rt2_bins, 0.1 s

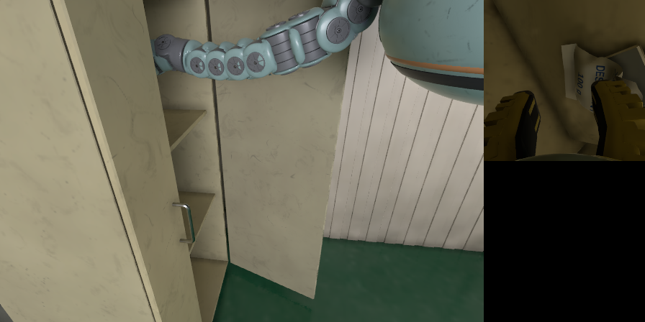R 556 468 973, -21 67 -71, 19 -68 -70, 45. Camera -101 519 1195, 73 -50 -47, -58 -81 -4

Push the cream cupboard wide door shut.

0 128 128 124 128 128 128 128
